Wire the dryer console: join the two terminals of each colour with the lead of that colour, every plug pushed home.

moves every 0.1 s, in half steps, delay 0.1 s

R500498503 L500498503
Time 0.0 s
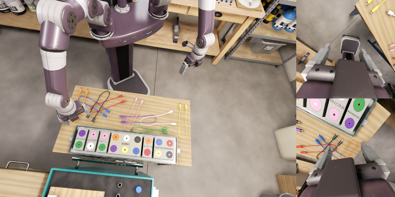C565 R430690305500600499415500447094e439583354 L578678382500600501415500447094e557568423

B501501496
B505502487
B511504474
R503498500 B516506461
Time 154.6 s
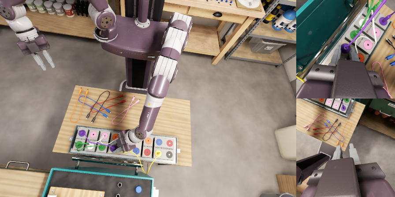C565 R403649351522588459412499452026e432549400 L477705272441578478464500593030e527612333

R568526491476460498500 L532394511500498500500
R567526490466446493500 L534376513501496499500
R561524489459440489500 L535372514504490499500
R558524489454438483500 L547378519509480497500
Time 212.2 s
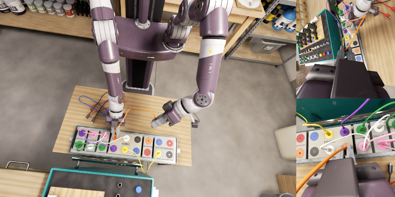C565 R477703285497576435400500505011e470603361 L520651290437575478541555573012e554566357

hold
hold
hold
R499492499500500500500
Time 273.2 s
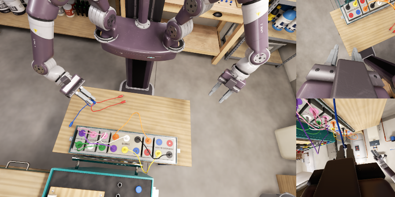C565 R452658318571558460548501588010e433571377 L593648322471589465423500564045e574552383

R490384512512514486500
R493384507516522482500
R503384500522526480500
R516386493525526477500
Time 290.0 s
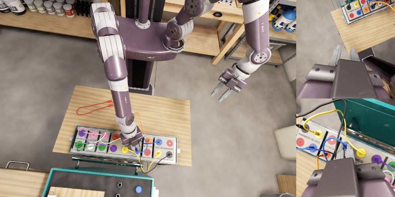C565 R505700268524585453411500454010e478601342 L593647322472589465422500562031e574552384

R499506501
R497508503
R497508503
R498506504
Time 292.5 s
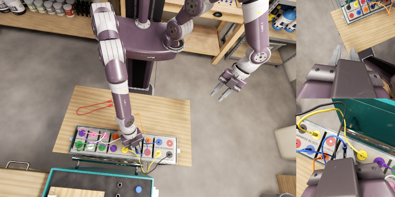C565 R506703267525584451411499454011e478605341 L593647322472589465422500562031e574552384

hold
hold
R499500499
R499506499
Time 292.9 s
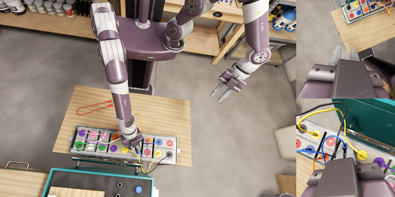C565 R506703267525584451411499454011e478605341 L593647322472589465422500562031e574552384

R499510499
R499514499
R499520499500500500500
R499524499
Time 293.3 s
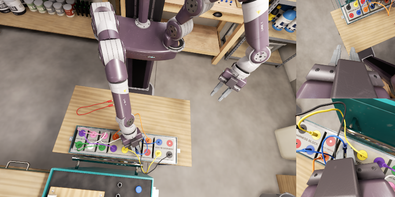C565 R506703267525583450411499454011e478605341 L593647323472589465422500562031e574552384

R499530499
R499534499
R499540499
R499544499
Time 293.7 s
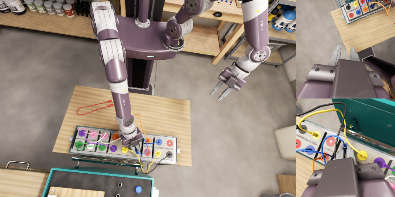C565 R506703267525582449411499454011e478607341 L593647324472589464422500562031e574552383

R499504496503500500500
R497504500504500502500
hold
hold
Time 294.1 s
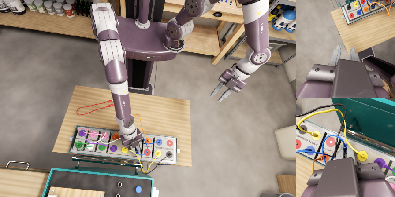C565 R506703267525583450411500454011e478605342 L593647322472589465422499562031e574552384

hold
hold
R497504503501500501500
R497502503
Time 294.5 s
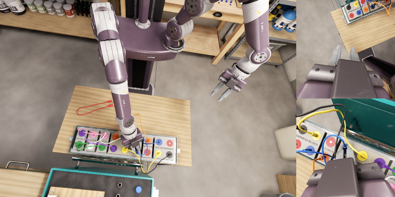C565 R506703267525583450411500454011e478606341 L593647322472589465422500562031e574552384

hold
hold
R497494503
R497488503
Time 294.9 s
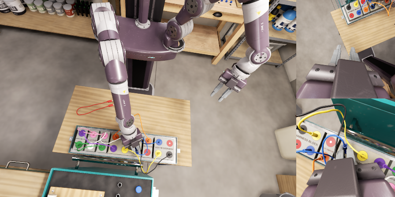C565 R506703267525583450411500454011e478605341 L593647322472589465422500562031e574552384

R497480503
R497472503
R497472503
R497484503
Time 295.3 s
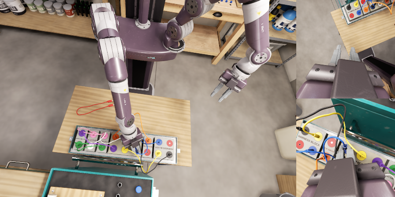C565 R506700267525583451411500454011e478602342 L593647322472589465422500562031e573552384

hold
hold
hold
hold
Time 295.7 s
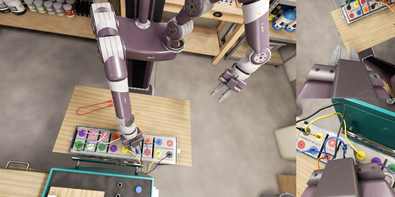C565 R506699266525583451411500454011e478601342 L593647322472589465422500562031e574552384

R500508506504500502500
R498518507506500503500
R498518504503500503500
R497510503
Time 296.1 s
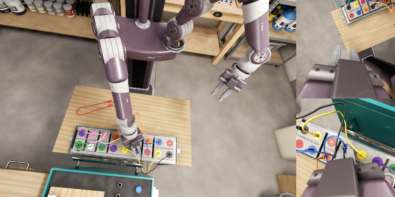C565 R506701267524585453411499454011e478602341 L593647322472589465422500562031e573552384

R497508503
R497508503
R497508506
R497508506
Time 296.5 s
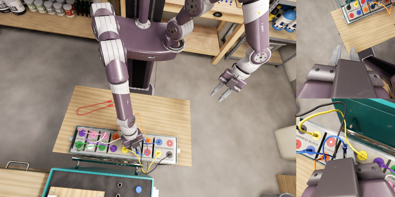C565 R506702267523585453411499454011e479604341 L593647322472589465422500562031e573552384

hold
hold
R497498506
R498488504
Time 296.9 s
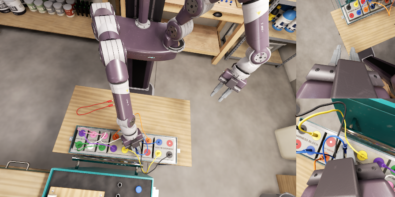C565 R506703267523585452411499454011e479604341 L593647322472589465422500562031e574552384

R501486504506498500500
R497492506510500505500
R491500505508500506500
R494502503
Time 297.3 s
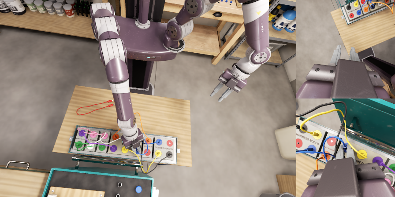C565 R506701267522587457411499454011e479603341 L593647322472589465422500562031e573552384

R497506500
R499508501
R497506503
R497508503
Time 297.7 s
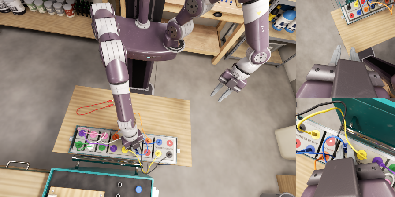C565 R506702267522588457411499454011e479605340 L593647322472589465422500562031e573552384

hold
hold
R496506507
hold
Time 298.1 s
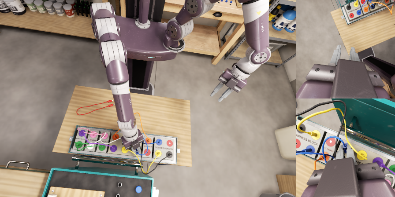C565 R506703267522588457411499454011e479605340 L593647322472589465422500562031e573552384

hold
R497498506
R497492506500500500500
R498492504496498498500
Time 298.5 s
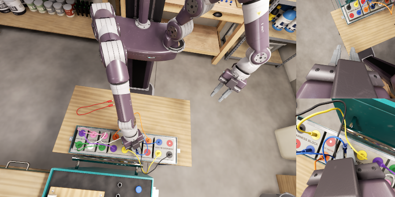C565 R506702267522588457411499454011e479605340 L593647322472589465422500562031e573552384

R498494504494500497500
R497498503
R497504503
R499508501
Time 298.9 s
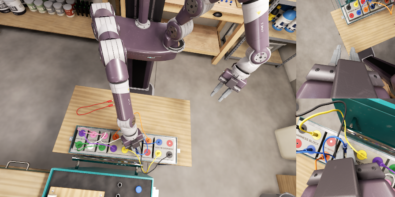C565 R506702267523586455411499454011e479604341 L593647322472589465422500562031e573552384

R497508503
R497508503
R497510503
hold
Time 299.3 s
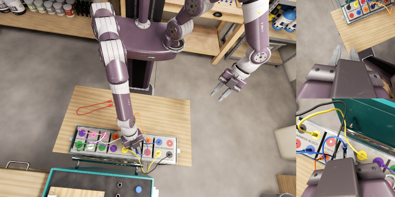C565 R506702267523586454411499454011e479605340 L593647323472589465422500562031e573552384

hold
R497510506
R496510507
R495510510
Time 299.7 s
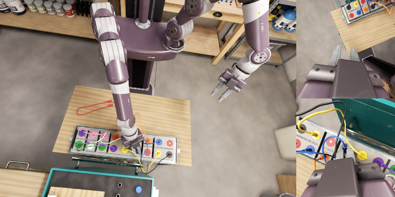C565 R506703267523586454411499454011e479605340 L593647322472589465422500562031e574552384

R494510511
R492508512
R492508515
hold
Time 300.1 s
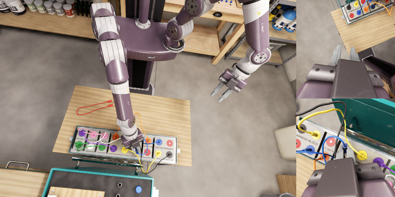C565 R506703267523585453411499454011e479604341 L593647322472589465422500562031e574552384

hold
R492508515504498502508
hold
R492508515
